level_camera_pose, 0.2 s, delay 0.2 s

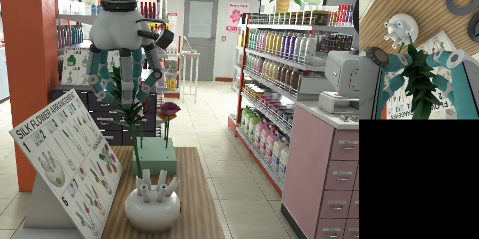R -95 125 596, 1 98 22, -100 1 4, 42, tips 0 -30 146, 28 -9 147, 17 23 146, -17 23 146, -30 -10 147. Base. Camera 467, 1 28 96, 100 -4 0
R476531399501598522400501504042t500500500i500500500m500500500r500500500l500500500 B500500500

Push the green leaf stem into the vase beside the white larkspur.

R476533399501597523400500504028t500512495i480503492m490486492r510487492l520503492
